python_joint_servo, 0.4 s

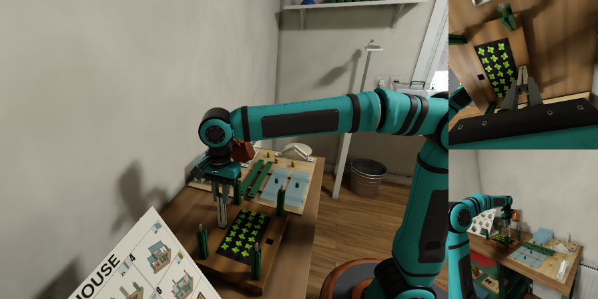R joints -15 1 95 0 84 111, 645 157 148, 0 0 -100, 100 -10 0, 19. Camera 423 697 620, 31 -83 -47, -94 -33 -4
arm.servo_j([-0.262, 0.010, 1.661, 0.003, 1.465, 1.932])
arm.gripper.move(0.019)

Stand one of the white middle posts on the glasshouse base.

arm.servo_j([-0.262, 0.011, 1.707, 0.003, 1.418, 1.933])
arm.gripper.move(0.000)
